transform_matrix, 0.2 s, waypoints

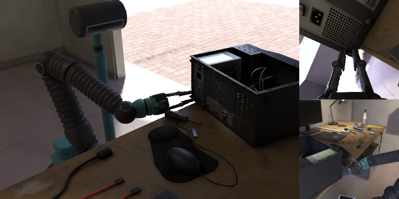R 342 278 15, 35 94 5, 47 -13 -87, 16. Camera 1111 -455 546, -72 53 -45, 61 79 -6
matrix: 0.812 0.470 0.347 0.342 -0.326 -0.128 0.937 0.278 0.484 -0.874 0.049 0.015; gripper: 0.016

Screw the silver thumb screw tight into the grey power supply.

matrix: 0.521 0.792 0.318 0.343 -0.244 -0.219 0.945 0.278 0.818 -0.570 0.079 0.014
